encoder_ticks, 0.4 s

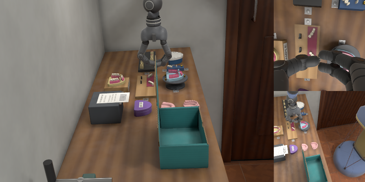R joints 116 52 -122 112 -74 10 -21, 704 -362 90, 1 0 -100, -98 21 -1, 0, tips 0 -12 159, 15 8 160, -15 8 160. Torso joints 630. Base. Camera 961 954 634, -11 -89 -44, -98 16 -8
3370,2641,657,3324,1209,2157,1810,0,0,-12,159,15,8,160,-15,8,160,630,0,0,2048

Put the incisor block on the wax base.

3381,2658,669,3457,1204,2138,1923,0,0,-11,157,15,6,160,-15,6,160,629,0,0,2048
